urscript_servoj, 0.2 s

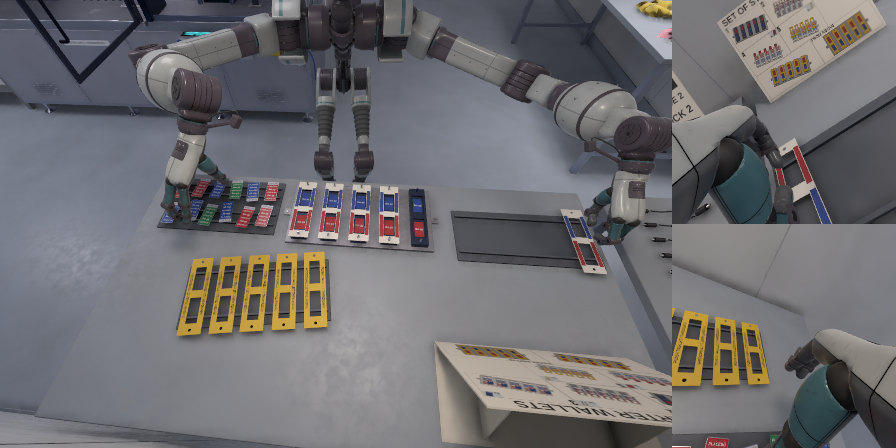R joints 131 54 -78 97 -121 93 -112, 851 -348 161, 0 0 -100, 87 -50 0, 119, tips 21 -14 152, 30 130 154, 6 130 155. L joints 103 61 -43 63 76 -68 -12, 888 666 58, 6 -1 -100, -99 9 -6, 13, tips 24 -35 133, 26 -82 136, 9 -54 93. Torso joints 274. Base. Camera 1346 13 761, -57 -3 -82, -2 100 -3
servoj([2.2908, 0.9390, -1.3652, 1.6899, -2.1038, 1.6217, -1.9551]) # right
rq_move(0) # right
set_thumb([0.021, -0.014, 0.152]) # right
set_index([0.030, 0.130, 0.154]) # right
set_middle([0.006, 0.130, 0.155]) # right
servoj([1.7943, 1.0663, -0.7448, 1.0951, 1.3198, -1.1798, -0.2081]) # left
rq_move(228) # left
set_thumb([0.024, -0.035, 0.133]) # left
set_index([0.026, -0.082, 0.136]) # left
set_middle([0.009, -0.054, 0.093]) # left
set_torso([0.274])
set_base([0.000, 0.000, 0.0000])

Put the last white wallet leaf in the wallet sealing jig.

servoj([1.7722, 1.0679, -0.7427, 1.0991, 1.3209, -1.1608, -0.2083]) # left
rq_move(227) # left
set_thumb([0.025, -0.035, 0.133]) # left
